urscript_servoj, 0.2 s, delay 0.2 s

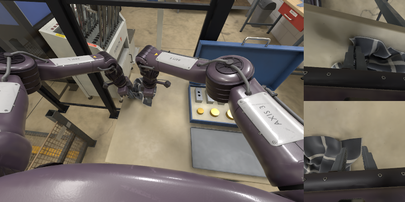R joints 86 -11 -110 47 -72 10 62, 542 73 60, 1 1 -100, -100 2 -1, 31. L joints 85 37 -112 72 -51 16 47, 572 190 21, 4 -31 -95, 99 14 0, 3. Torso joints 768. Base. Head 7 56. Camera 128 12 647, 56 7 -83, 12 -99 0
servoj([1.5086, -0.1995, -1.9270, 0.8239, -1.2558, 0.1815, 1.0808]) # right
rq_move(183) # right
servoj([1.4754, 0.6442, -1.9585, 1.2601, -0.8907, 0.2715, 0.8227]) # left
rq_move(249) # left
set_torso([0.768])
set_base([0.000, 0.000, 0.0000])
set_head([0.1206, 0.9692])

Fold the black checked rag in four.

servoj([1.4836, -0.2676, -1.9539, 0.7219, -1.2603, 0.1981, 1.0799]) # right
rq_move(190) # right
servoj([1.4655, 0.6721, -1.9489, 1.2659, -0.8647, 0.3015, 0.7903]) # left
rq_move(255) # left
set_base([0.000, 0.000, 0.0001])
